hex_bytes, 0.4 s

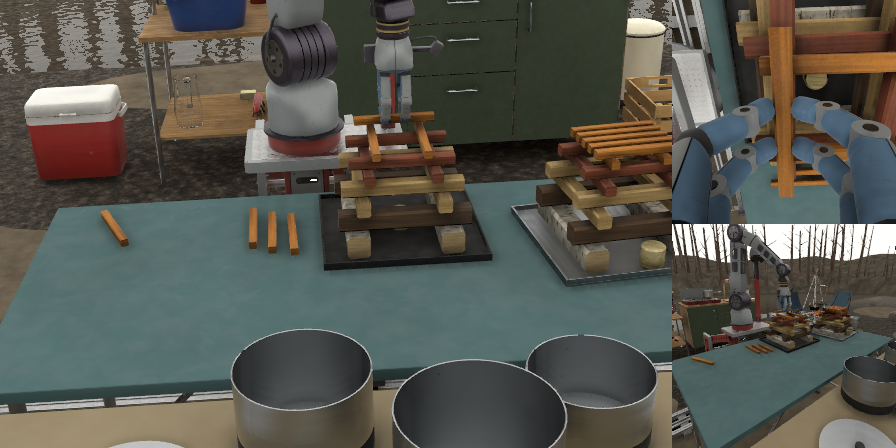R 83 608 1693, 0 100 0, 4 0 -100, 10, tips 18 -13 146, 18 13 146, -18 13 146, -18 -13 146. Base. Camera 820, -2 44 90, 100 4 0

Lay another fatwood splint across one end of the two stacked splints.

8017FC84D800800800E0A8007798298008BB8448008B884580073A845800800800
